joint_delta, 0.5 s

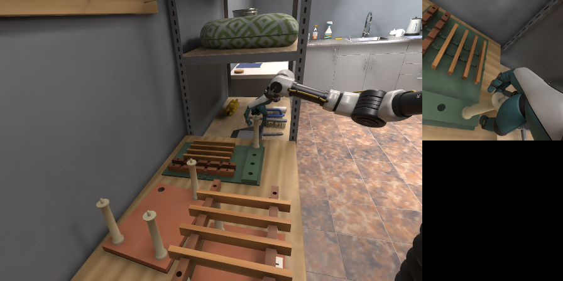R joints 31 56 66 47 -67 1, 489 -669 153, 0 -1 -100, 93 -37 0, 45, tips 15 17 124, 24 76 125, 6 77 126, -10 40 66, -21 39 60. Torso joints 353. Base. Camera 494 277 583, 19 -86 -47, -98 -17 -9

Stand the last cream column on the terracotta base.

R500500500500500500481t499509500i500490500m500488500r500500500l500500500 B500500500
